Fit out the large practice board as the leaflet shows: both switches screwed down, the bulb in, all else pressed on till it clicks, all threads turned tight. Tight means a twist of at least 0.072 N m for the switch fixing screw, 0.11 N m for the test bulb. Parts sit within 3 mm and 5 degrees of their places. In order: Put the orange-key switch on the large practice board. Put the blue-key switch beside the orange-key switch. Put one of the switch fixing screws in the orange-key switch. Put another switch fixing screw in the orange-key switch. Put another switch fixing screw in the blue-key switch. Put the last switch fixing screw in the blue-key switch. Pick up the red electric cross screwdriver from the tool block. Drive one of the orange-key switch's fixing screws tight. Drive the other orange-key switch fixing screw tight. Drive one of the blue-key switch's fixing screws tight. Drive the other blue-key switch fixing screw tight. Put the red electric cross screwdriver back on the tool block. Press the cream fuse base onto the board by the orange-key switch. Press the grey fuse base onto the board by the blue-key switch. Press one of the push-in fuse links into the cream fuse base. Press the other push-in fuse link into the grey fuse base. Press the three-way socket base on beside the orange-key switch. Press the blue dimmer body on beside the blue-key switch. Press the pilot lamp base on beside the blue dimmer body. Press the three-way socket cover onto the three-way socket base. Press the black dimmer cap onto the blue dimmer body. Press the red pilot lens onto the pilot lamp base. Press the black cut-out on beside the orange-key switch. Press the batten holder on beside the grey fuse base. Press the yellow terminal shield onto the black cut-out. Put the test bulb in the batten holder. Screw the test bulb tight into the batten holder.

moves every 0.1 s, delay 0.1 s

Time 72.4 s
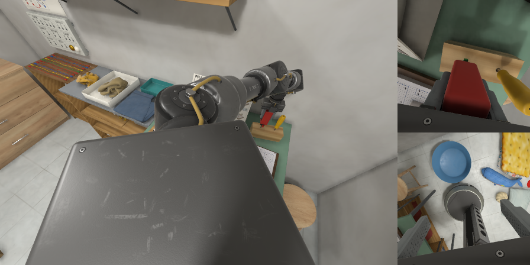C552 R583572146499600500450500413110e549503095 L603665408500600501597501474042e560572365 E580552

L499458499
L499459499
L498467497
L493480491
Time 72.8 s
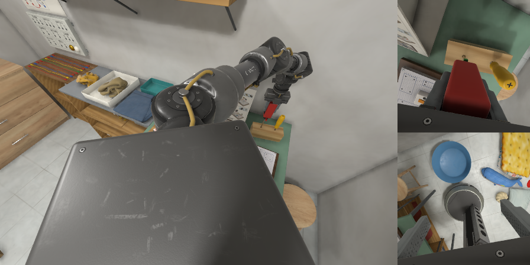C552 R583572146499600500450500413110e549503095 L603650409500600501597500474042e556559371 E580552

L485492483
L473498471
L464500461
L458500454
